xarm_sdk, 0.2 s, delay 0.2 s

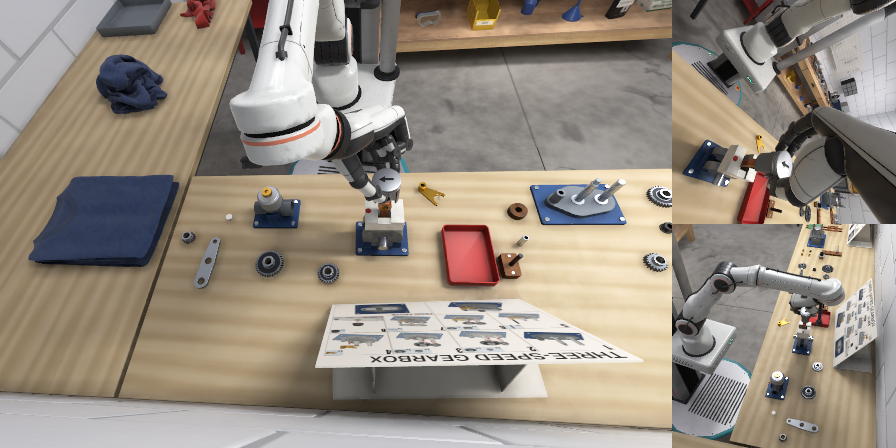R 564 209 252, 6 46 -89, -100 9 -2, 45, tips 22 31 177, 34 96 178, 9 99 178, -14 61 80, -31 60 73. Camera 921 226 721, -46 -16 -87, -19 98 -8
arm.set_servo_cartesian([563.7, 208.6, 251.7, -178.9, 27.5, -94.7])
arm.set_gripper_position(281)
arm.move_thumb(22.1, 31.3, 176.9)
arm.move_index(34.0, 96.0, 177.9)
arm.move_middle(8.6, 99.4, 178.2)
arm.move_ring(-14.0, 61.3, 79.5)
arm.move_little(-31.2, 59.5, 72.5)

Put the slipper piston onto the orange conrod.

arm.set_servo_cartesian([562.9, 209.3, 239.7, -180.0, 27.2, -94.9])
arm.set_gripper_position(191)
arm.move_thumb(23.2, 50.8, 173.0)
arm.move_index(32.7, 86.9, 175.8)
arm.move_middle(9.0, 89.1, 175.2)
arm.move_ring(-14.2, 61.7, 79.2)
arm.move_little(-30.7, 59.5, 72.6)
